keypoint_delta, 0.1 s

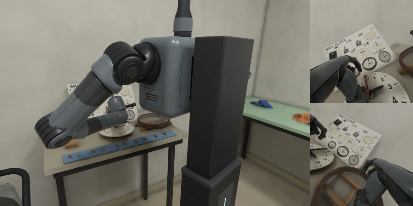R 1 396 1147, -29 95 4, -64 -23 73, 26, tips 17 17 107, 27 75 109, 6 44 75, -13 41 66. L -219 389 1024, -1 91 41, 51 36 -78, 26, tips 17 -17 108, 27 -75 109, 6 -43 74, -13 -40 67. Base. Camera 483, 0 27 96, 100 -1 0

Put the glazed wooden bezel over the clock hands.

R550510540501497482518509486t500499500i500500500m500500500r500500500 L544508546532503467520517475t500501500i500500500m500500500r500500500 B500500500
